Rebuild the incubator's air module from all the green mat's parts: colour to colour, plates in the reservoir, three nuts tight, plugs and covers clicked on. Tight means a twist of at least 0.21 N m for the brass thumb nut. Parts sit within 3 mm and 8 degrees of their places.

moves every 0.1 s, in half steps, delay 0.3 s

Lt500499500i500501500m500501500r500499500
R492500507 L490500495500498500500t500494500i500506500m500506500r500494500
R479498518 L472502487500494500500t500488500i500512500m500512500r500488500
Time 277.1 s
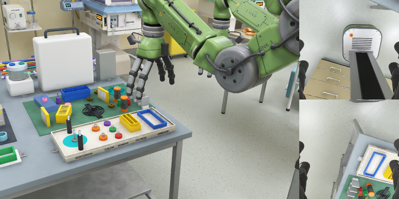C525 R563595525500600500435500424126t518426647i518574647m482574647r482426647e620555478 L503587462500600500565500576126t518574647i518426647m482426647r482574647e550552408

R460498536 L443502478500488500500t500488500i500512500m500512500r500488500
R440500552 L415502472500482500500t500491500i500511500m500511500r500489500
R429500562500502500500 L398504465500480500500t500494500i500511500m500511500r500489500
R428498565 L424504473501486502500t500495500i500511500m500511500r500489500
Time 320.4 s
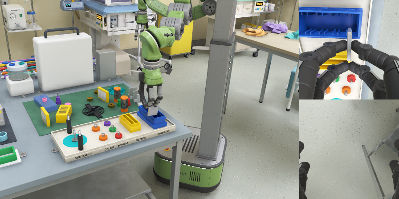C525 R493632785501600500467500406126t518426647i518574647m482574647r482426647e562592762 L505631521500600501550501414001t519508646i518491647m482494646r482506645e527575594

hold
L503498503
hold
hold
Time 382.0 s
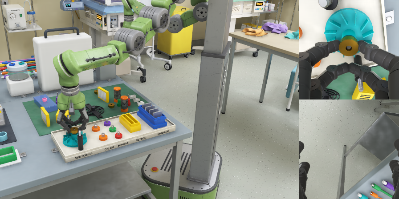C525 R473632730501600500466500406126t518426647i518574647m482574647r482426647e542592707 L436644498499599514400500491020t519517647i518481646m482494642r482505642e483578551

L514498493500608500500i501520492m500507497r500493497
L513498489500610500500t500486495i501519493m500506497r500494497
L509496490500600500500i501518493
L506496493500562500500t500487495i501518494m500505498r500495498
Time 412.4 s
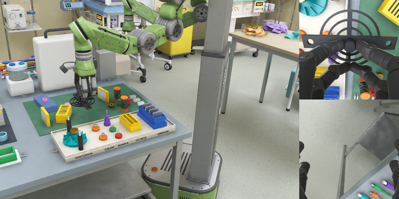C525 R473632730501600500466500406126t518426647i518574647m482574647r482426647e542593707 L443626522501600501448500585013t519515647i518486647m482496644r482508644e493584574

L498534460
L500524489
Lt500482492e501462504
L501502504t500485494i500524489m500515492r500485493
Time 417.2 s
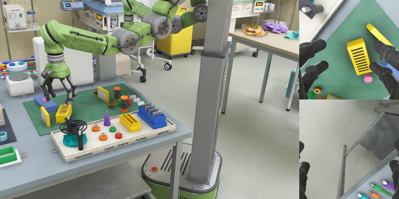C525 R473632730501600500466500406126t518426647i518574647m482574647r482426647e542593707 L415631530501600500403501525067t519542647i518459647m482459647r482541647e476585573

L431526600500434500500
L436532592499438503500
L444540580499444503500
L466542551501464502500
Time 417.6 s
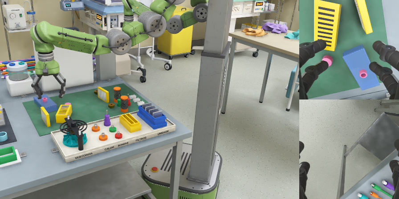C525 R473632730501600500466500406126t518426647i518574647m482574647r482426647e542593707 L399637552501600500403501475067t519542647i518459647m482459647r482541647e468587583

L488540519
L501524502501496502500
L504506499
hold
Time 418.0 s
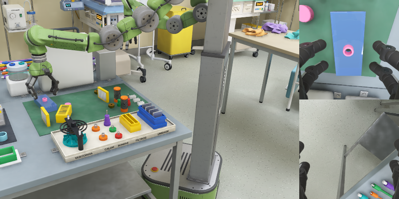C525 R473632730501600500466500406126t518426647i518574647m482574647r482426647e542593707 L387645569501600500420501441067t519542647i518459647m482459646r482541647e461585590

hold
L505512502499502503500
L506528504
L505530502501500502500
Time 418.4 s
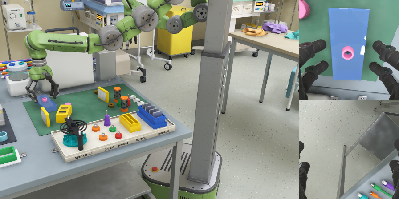C525 R473632730501600500466500406126t518426647i518574647m482574647r482426647e542593707 L387649569501600500421501439067t519542647i518459647m482459646r482541647e461585590

L503520501
L504512500
hold
hold
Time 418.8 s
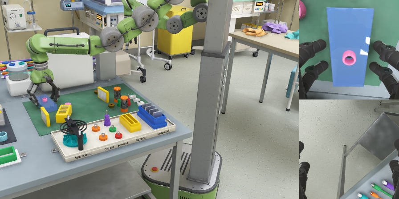C525 R473632730501600500466500406126t518426647i518574647m482574647r482426647e542593707 L387654570500600500420500440067t519542647i518459647m482459647r482541647e462587590

hold
Lt500494500i500505500m500506500r500494500
Lt500489500i500511500m500511500r500489500
Lt500495500i500507499m500507500r500493500
Lt500484496i500525494m500524494r500476494
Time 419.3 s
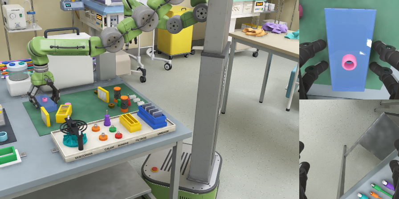C525 R473632730501600500466500406126t518426647i518574647m482574647r482426647e542593707 L387656570499600500420500440067t519542647i518459647m482459646r482541647e462587590

Lt500472490i500541484m500541484r500460484
Lt500463485i500550476m500550476r500450476
L504484500t500465486
L508462499
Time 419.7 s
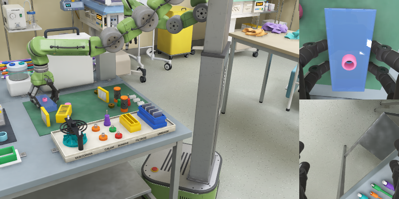C525 R473632730501600500466500406126t518426647i518574647m482574647r482426647e542593707 L387656569499600500420500440053t519535647i518465647m482466646r482535647e462588590

L523440494
L551422488500502500500r500452478
L583426478
L610450470499504498500
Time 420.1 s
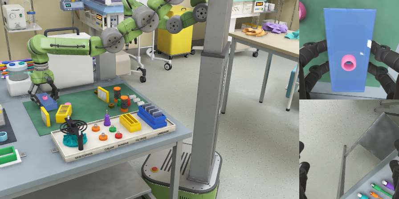C525 R473632730501600500466500406126t518426647i518574647m482574647r482426647e542593707 L388652569499600500420499440050t519533646i518466646m482466646r482533646e463588590

L626472466
L630482465501504497500
L632486464501504497500
L632486464500504496500
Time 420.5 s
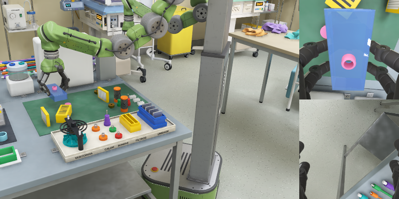C525 R473632730501600500466500406126t518426647i518574647m482574647r482426647e542593707 L404638564498600500419498441050t519532646i518466646m482466646r482533646e475596590

L632486464500504496500
L629486463
L631486462499504498500
L632486464499504496500
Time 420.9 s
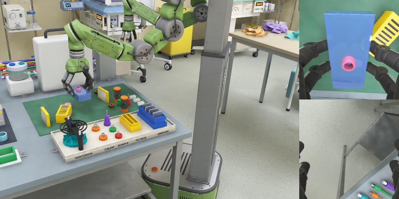C525 R473632730501600500466500406126t518426647i518574647m482574647r482426647e542593707 L432635556498600500418499443050t519532646i518466646m482466646r482533646e496600591

L632486464500504496500
L631486462500504496500
L631488462499504498500
L632492464499504498500
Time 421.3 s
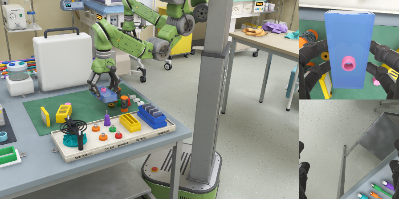C525 R473632730501600500466500406126t518426647i518574647m482574647r482426647e542593707 L460631548498600500416498446050t519532646i518466646m482466646r482533646e514598597

L630502465
L622520466500504496500
L591536475
L543548488
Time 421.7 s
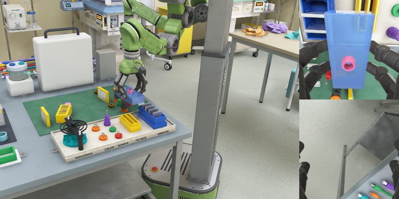C525 R473632730501600500466500406126t518426647i518574647m482574647r482426647e542593707 L488629540498600500415498448050t519532646i518466646m482466646r482533646e523594603

L511542496
L502520499
hold
L503498501498500501500
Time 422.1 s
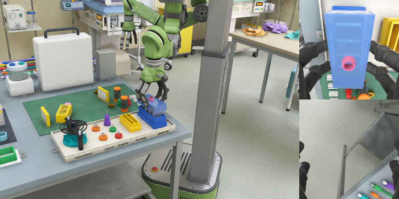C525 R473632730501600500466500406126t518426647i518574647m482574647r482426647e542593707 L506636535499600501414500450050t519532646i518466646m482466646r482533646e525597605

hold
Le503462508
hold
hold
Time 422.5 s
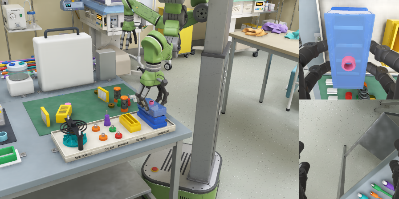C525 R473632730501600500466500406126t518426647i518574647m482574647r482426647e542593707 L506638535500600500414500450050t519532646i518466646m482466646r482533646e525598606

L503498497504500500500
L504494494510502505500
L506492493514502508500
Re500502500 L505494496510500505500e498474484
L504496499
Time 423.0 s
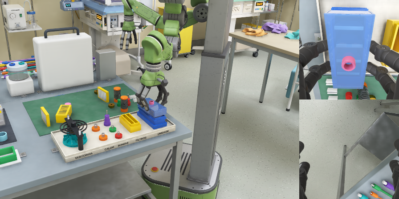C525 R473632730501600500466500406126t518426647i518574647m482574647r482426647e542593707 L506638534500600501414500450050t519532646i518466646m482466646r482533646e525598605

L503500501
L503502501
L500504500
L500508500
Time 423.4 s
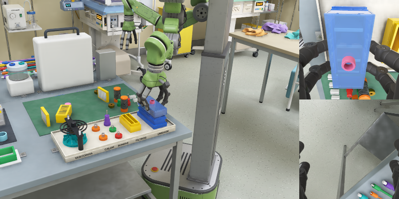C525 R473632730501600500466500406126t518426647i518574647m482574647r482426647e542593707 L507637533497600508413501450050t519532646i518466646m482466646r482533646e525593601

L503510501
L503510501
L503510501
L503510501
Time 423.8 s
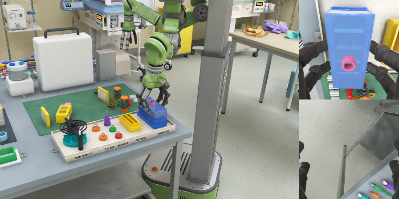C525 R473632730501600500466500406126t518426647i518574647m482574647r482426647e542593707 L507639533497600508413501450050t519532646i518466646m482466646r482533646e525594601

hold
L502498499
hold
L502500499
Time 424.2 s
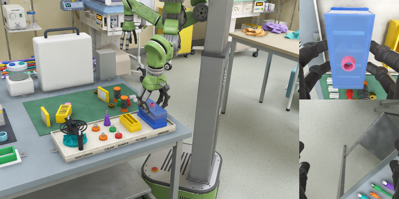C525 R473632730501600500466500406126t518426647i518574647m482574647r482426647e542593707 L507641534497600508413501450050t519532645i518466646m482466646r482533646e525596602

hold
hold
hold
L501504502
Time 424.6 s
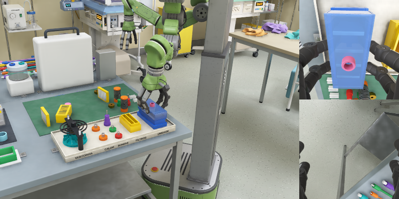C525 R473632730501600500466500406126t518426647i518574647m482574647r482426647e542593707 L507640533497600508413501450050t519532645i518466646m482466646r482533646e525596602

L501510504500502500500
L503514503
L501520504
L501524504
L502528506
L504526505502500499500
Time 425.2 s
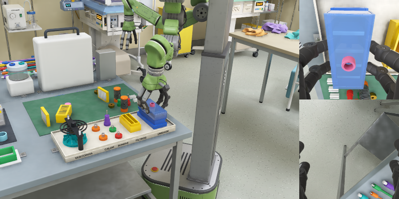C525 R473632730501600500466500406126t518426647i518574647m482574647r482426647e542593707 L507641534496600507413500451050t519532645i518466646m482466646r482533646e525596602

hold
hold
L501512502502500499500t500482496i500527493m500527493r500473493
L501500502500502500500t501500500i500501500m500501500r500499500
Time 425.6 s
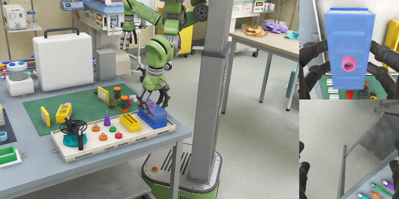C525 R473632731500600500466500406126t518426647i518574647m482574647r482426647e542593707 L507641534496600506413500451050t519533645i518467646m482467645r482533645e525597602

L501498502t500501500i500499500m500499500r500501500
L502500499500500500500t500501500i500499500m500499500r500501500
Lt500501500i500499500m500499500r500501500
Lt500502500i500499500m500499500r500502500
Lt500505500i500496500m500496500r500504500
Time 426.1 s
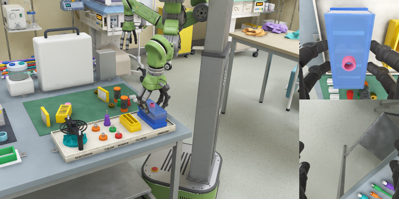C525 R473632730501600500466500406126t518426647i518574647m482574647r482426647e542593707 L507641534496600506413500451054t519535646i518464646m482465646r482535646e525596603

Lm500496501r500504501
L500498500t499503501
L501492502
L503480501
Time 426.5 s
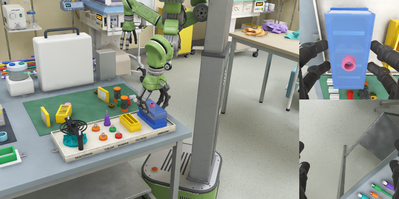C525 R473632730501600500466500406126t518426647i518574647m482574647r482426647e542593707 L507641534496600507413500451058t519537646i518463646m482463646r482537646e525596602

L503470501
L503478501e501478502
Le501486502
hold
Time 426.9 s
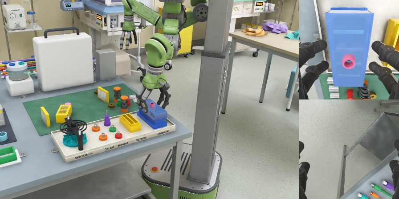C525 R473632730501600500466500406126t518426647i518574647m482574647r482426647e542593707 L507639534496600506413500451064t518540647i518460646m482460647r482540647e525595602

hold
hold
hold
hold
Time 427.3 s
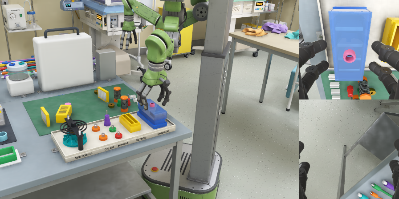C525 R473632730501600500466500406126t518426647i518574647m482574647r482426647e542593707 L507636534496600506413500451064t518540647i518460646m482460647r482540647e525592603

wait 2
L494478502t500494500i500506501m500506500r500494500
L483458506t500489500i500511501m500511500r500489500
L446456516500504500500t500488500i500512501m500512500r500488500
L407468526500508500500t500495499i500506499m500506499r500493499
L384486532500510500500t500480494i500528491m500528491r500472491
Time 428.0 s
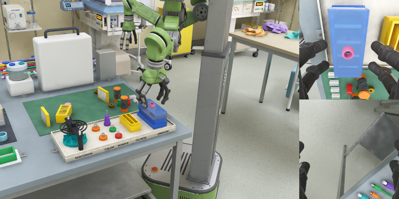C525 R473632730501600500466500406126t518426647i518574647m482574647r482426647e542593707 L506633534496600506413500451059t518537647i518462646m482462647r482538647e525591602

L372502535501510502500t500497500i500503500m500504500r500496500
L372510539501510502500t500487497i500519495m500518495r500482495
L374512547501510502500t500507503i500490504m500490504r500510504e465512481
Re500502500 L382514561501510504500i500492502e467502491
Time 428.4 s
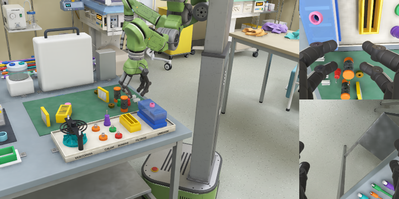C525 R473632730501600500466500406126t518426647i518574647m482574647r482426647e542593707 L485628540497600506410500456023t518521644i518481644m482481643r482519644e523588601

L392514576501510504500t500508502e470502500
L406512592501510504500e476510511
L420514606501510504500e483516517
L441518618501510502500
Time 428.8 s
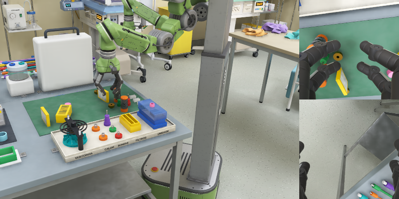C525 R473632730501600500466500406126t518426647i518574647m482574647r482426647e542593707 L458631552498600507407501463030t518524646i518477646m482477646r482523646e515590597

L459520624501510502500
L473524629501510504500
L487530631503510503500
L494544622503508501500
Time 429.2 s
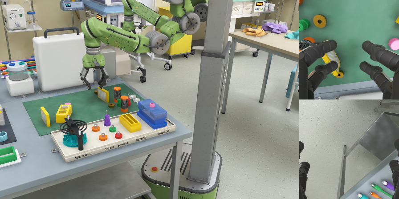C525 R473632730501600500466500406126t518426647i518574647m482574647r482426647e542594707 L442635576498600507404500471035t518526646i518474646m482474647r482525647e511592601

L497554606503506501500
L497554573503506501500
L499546543
L501526519
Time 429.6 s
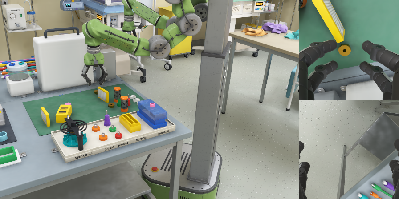C525 R473632730501600500466500406126t518426647i518574647m482574647r482426647e542594707 L439643603498600507403500477036t518526646i518474646m482474647r482525647e514599606

hold
hold
hold
hold
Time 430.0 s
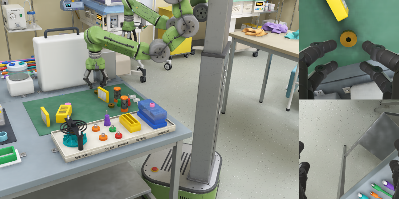C525 R473632730501600500466500406126t518426647i518574647m482574647r482426647e542594707 L439651611498600508402500479036t518526646i518474646m482474647r482525647e515604608

L499498498500486500500
L497496499500472500500
L497498499500468500500
L497500499502470499500
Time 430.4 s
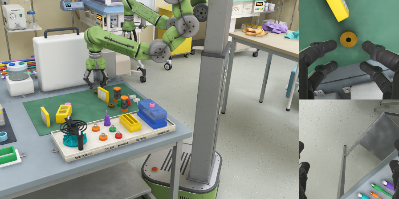C525 R473632730501600500466500406126t518426647i518574647m482574647r482426647e542594707 L439651611498600508402500478036t518526646i518474646m482474647r482525647e515604608

L499500498502480499500
hold
hold
L502512499498500501500
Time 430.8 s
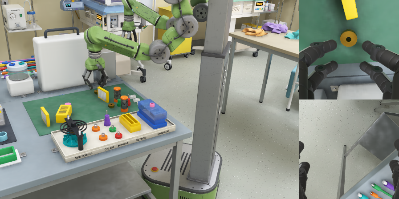C525 R473632730501600500466500406126t518426647i518574647m482574647r482426647e542594707 L438651611496600508410500457036t518526646i518474646m482474647r482525647e515605608

L502524499
L503526501
L503522501
L502512499501500502500
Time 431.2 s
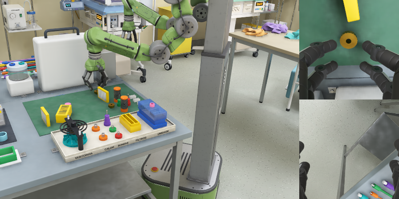C525 R473632730501600500466500406126t518426647i518574647m482574647r482426647e542594707 L438653611496600508411500455036t518526646i518474646m482474647r482525647e515606608

L502502499
hold
hold
Lt500498500i500502500m500503500r500497500
